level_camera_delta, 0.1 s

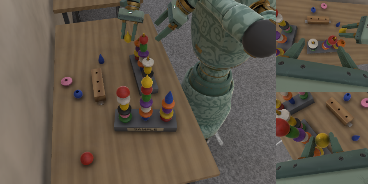R -49 633 833, -17 77 -62, -96 1 27, 38. L 78 510 718, -64 77 2, 3 0 100, 90. Base. Camera 826, 0 78 62, 100 0 0

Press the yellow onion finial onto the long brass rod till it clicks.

R521453493500515500491 L511485446499502500500 B500500500
